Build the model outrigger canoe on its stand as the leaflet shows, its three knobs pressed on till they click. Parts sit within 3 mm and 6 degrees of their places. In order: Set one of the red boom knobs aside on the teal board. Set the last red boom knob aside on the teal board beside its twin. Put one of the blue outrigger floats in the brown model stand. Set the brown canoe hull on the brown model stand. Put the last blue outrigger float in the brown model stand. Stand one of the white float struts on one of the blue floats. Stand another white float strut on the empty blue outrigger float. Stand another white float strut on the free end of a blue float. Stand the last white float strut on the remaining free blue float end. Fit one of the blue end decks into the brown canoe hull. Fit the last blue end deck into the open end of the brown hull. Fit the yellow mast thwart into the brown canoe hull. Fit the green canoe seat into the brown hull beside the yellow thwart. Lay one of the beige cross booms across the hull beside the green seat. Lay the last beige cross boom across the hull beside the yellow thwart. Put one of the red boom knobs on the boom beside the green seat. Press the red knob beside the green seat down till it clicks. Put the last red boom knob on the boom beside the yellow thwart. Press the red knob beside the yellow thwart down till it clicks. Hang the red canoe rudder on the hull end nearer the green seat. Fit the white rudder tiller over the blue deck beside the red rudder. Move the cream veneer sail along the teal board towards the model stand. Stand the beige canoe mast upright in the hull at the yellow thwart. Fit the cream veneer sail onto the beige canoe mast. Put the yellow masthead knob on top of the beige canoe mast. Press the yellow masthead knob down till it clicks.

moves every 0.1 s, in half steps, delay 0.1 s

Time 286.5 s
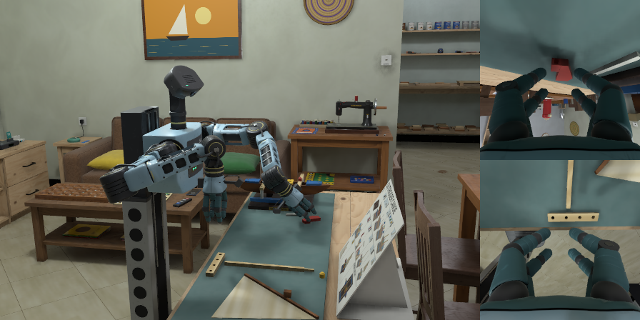C514 R482634620500600500478500402026t519479631i519521631m481521631r481479631e411604609 L565663704560574530456500590039t519528631i519472631m481472631r481527631e521596759

hold
hold
hold
hold
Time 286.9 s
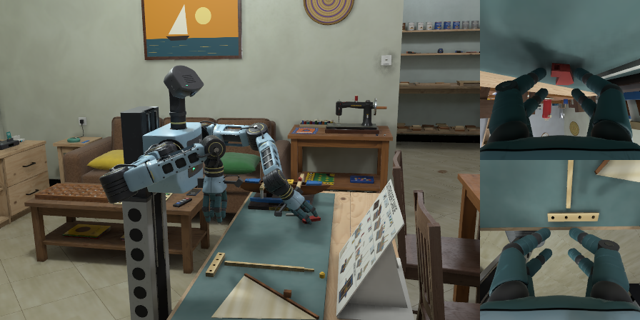C514 R482634620500600500478500402026t519479631i519521631m481521631r481479631e411604609 L567665704560574530456500590039t519528631i519472631m481472631r481527631e521597759

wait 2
Lt500495500i500505500m500506500r500495500
hold
Li500505500m500506500r500495500
Lt500495500i500505500m500506500r500495500
Lt500495500i500505500m500506500r500495500
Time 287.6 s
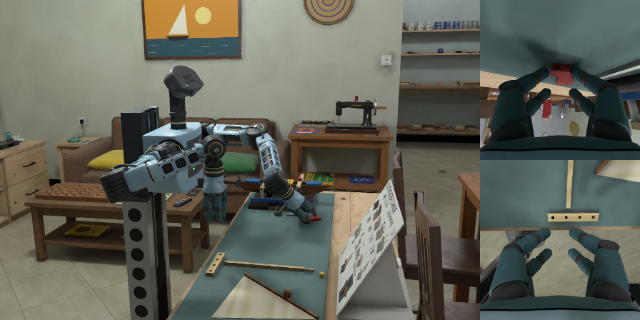C514 R482634620500600500478500402026t519479631i519521631m481521631r481479631e411604609 L567665704560574530456500590030t519523631i519477631m481478631r481522631e521597759

Li500505500m500506500r500495500
Lt500501500i500501500m500506500r500495500
Lm500506500r500495500
Lm500506500r500495500
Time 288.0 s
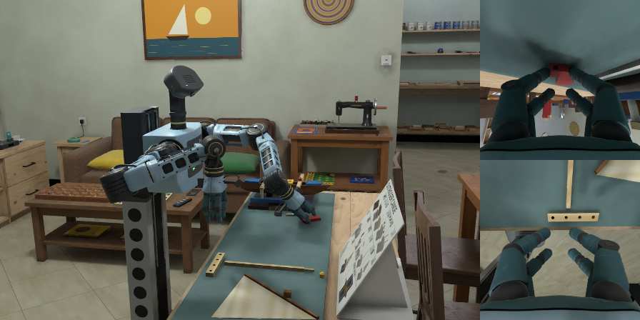C514 R482634620500600500478500402026t519479631i519521631m481521631r481479631e411604609 L567665704560574530456500590027t519521631i519479632m481485631r481517631e521597759

Lm500506500r500495500
Lm500506500r500495500
Lm500506500r500495500
Lm500505500r500495500
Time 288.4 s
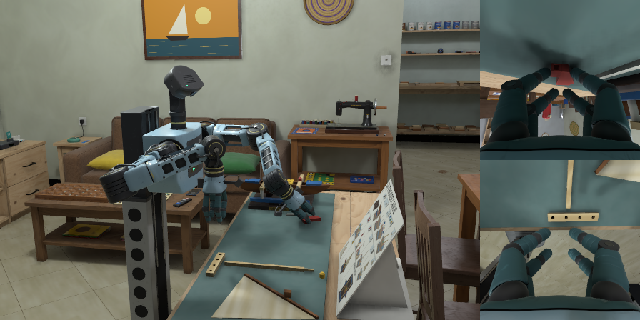C514 R482634620500600500478500402026t519479631i519521631m481521631r481479631e411604609 L567665704560574530456500590027t519522631i519479631m481491631r481511631e521597759

Lr500495500
Lr500495500
Lt500496499i500507498m500506497r500495498
Lt500492498i500513496m500512494r500490495
Lt500494498i500510497m500510495r500492495
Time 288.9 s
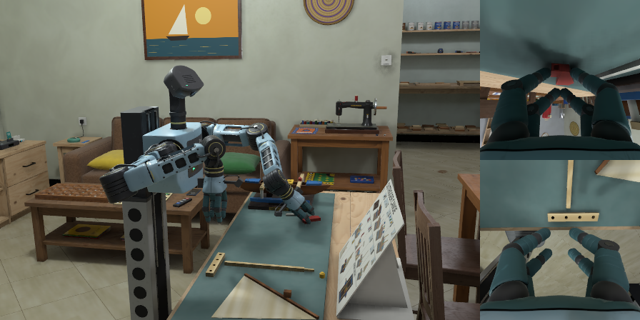C514 R482634620500600500478500402026t519479631i519521631m481521631r481479631e411604609 L567665704560574530456500590026t519522631i519480631m481494632r481507632e521597759

Lt500493498i500510497m500510495r500492496
Lm500510495r500491496
L497488503i500510497
L497468503m500511495
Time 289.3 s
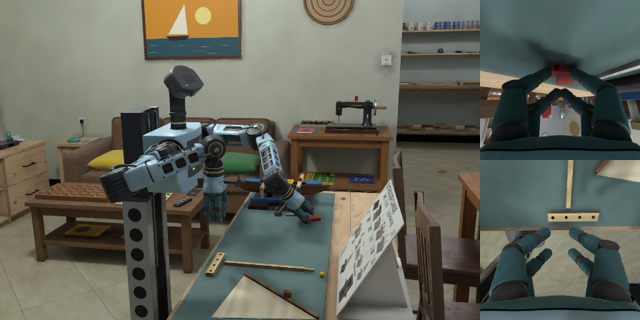C514 R482634620500600500478500402026t519479631i519521631m481521631r481479631e411604609 L567665704560574530456500590024t519521631i519481631m481495631r481507631e521597759

L497444505i500511496r500490495
L493424508498500501500t500493498
L482408525491498502500
L459396551483496504500t500492498i500512496m500512494r500489495e518438586
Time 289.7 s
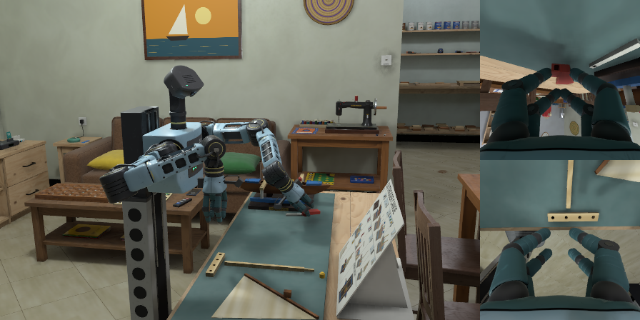C514 R482634620500600500478500402026t519479631i519521631m481521631r481479631e411604609 L566656705560575529456501590024t519521631i519481631m481496631r481507631e522593761

L438392579474492509500t500491497i500514495m500514493r500487494
L421394600466490512500t500489497i500515495m500516492r500486493
L413400609460488514500i500516494m500516491r500485492
L410404614457484517500
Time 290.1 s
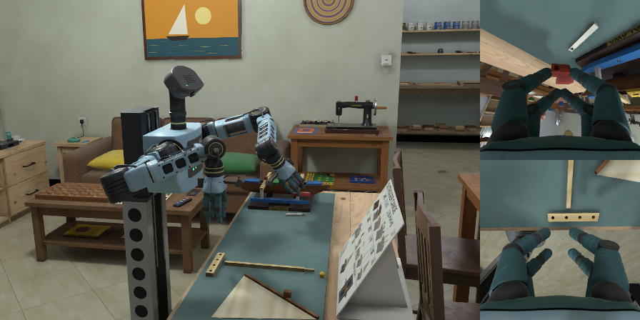C514 R482634620500600500478500402026t519479631i519521631m481521631r481479631e411604609 L556640717555581519453512587023t519520631i519481631m481496631r481507631e525582778

L408408616455482521500i500517494
L408408616455480524500
L408408616452480526500
L408410616451478529500
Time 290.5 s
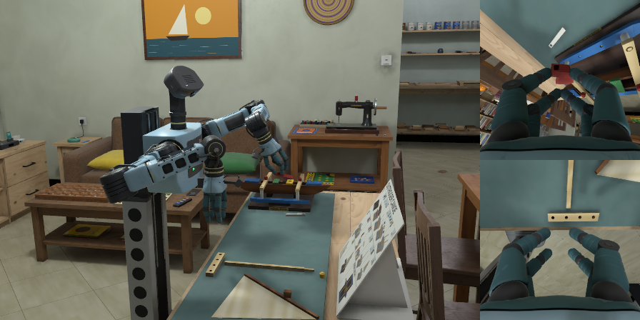C514 R482634620500600500478501402026t519479631i519521631m481521631r481479631e411604609 L542624735545589501443528577023t519520631i519481631m481496631r481507631e522578807

L408410616451478535500
L408410616452476536500
L408410616453476541500
L408410616454476542500
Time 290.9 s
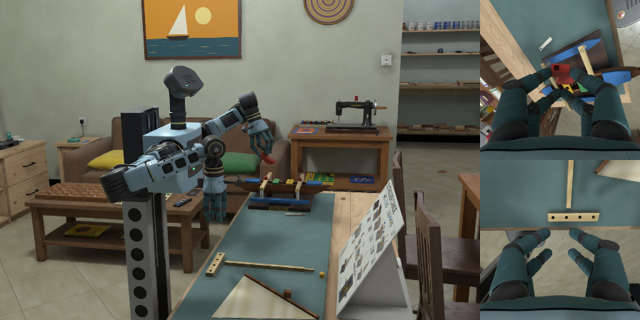C514 R482634620500600500478500402026t519479631i519521631m481521631r481479631e411604609 L527610753529593480429536560023t519520631i519481631m481496631r481507631e508582834

L408412616454478545500
L407414614458478547500
L404432617459480548500
L402460621462480549500
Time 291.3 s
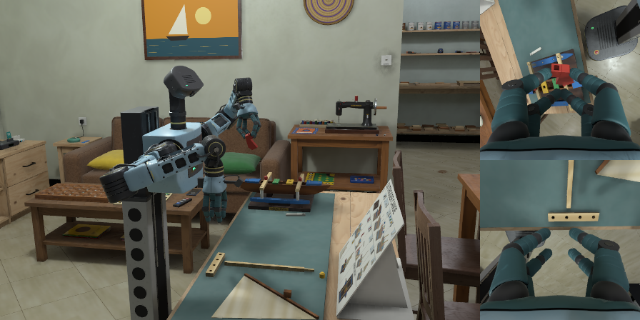C514 R482634621500600500478500402026t519479631i519521631m481521631r481479631e411604609 L512595772510591459414529542023t519520631i519481631m481496631r481507631e488590851

Re501500502 L412512610465482549500e354588533
L430572588469484548500e344596514
Re503504500 L453622556472488548500e350590496
L474650529475490546500
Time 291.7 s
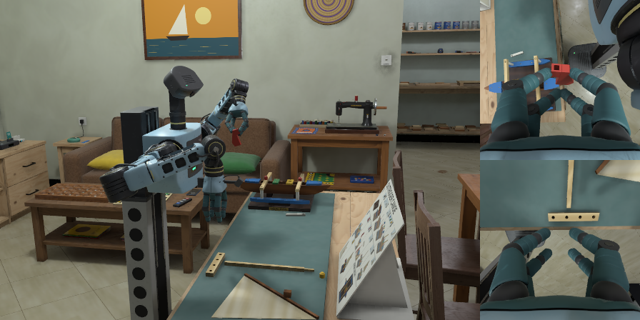C514 R482634621500600500478500402026t519479631i519521631m481521631r481479631e411604609 L499599789492581442405511528023t519520631i519481631m481496631r481507631e465603857

L489658512479490540500
L495652504485492535500
L497636503489494527500
L497614503494494521500e466504489
